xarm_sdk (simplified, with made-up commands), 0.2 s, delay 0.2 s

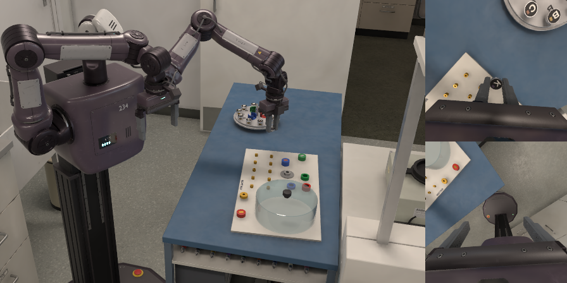R 305 37 1217, 0 0 -100, 0 -100 0, 110. L 268 627 976, 0 0 -100, 21 98 0, 24. Base. Camera 1333 -785 1952, -60 61 -51, 71 71 1
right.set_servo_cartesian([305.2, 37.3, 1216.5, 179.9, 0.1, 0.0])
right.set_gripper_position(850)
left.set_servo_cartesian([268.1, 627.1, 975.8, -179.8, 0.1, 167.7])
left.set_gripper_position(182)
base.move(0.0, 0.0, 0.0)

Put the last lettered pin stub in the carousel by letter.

right.set_servo_cartesian([305.3, 37.2, 1216.6, 179.9, 0.2, 0.0])
left.set_servo_cartesian([208.2, 705.6, 972.4, -180.0, 0.1, 169.4])
left.set_gripper_position(4)
base.move(-0.1, 0.0, 0.0)
